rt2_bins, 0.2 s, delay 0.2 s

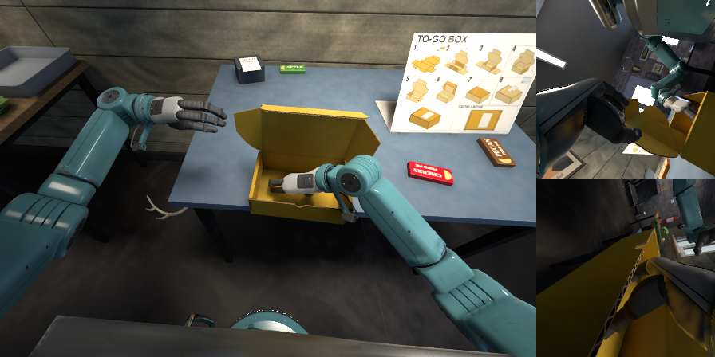R 488 -44 814, 47 4 -88, -2 100 3, 96, tips 15 -13 123, 21 106 124, 4 107 125. L 523 151 1006, 18 -86 -47, 43 50 -76, 52, tips 15 -17 124, 21 -84 126, 4 -83 125. Base. Head 4 54. Camera 151 5 1324, 59 4 -81, 7 -100 0

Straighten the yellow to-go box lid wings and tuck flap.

0 128 128 128 128 128 128 17 128 128 128 128 128 128 128 128 128 154 132 109 148 129 139 107 128 128 128 128 128 128 128 128 128 128 128 128 128 128
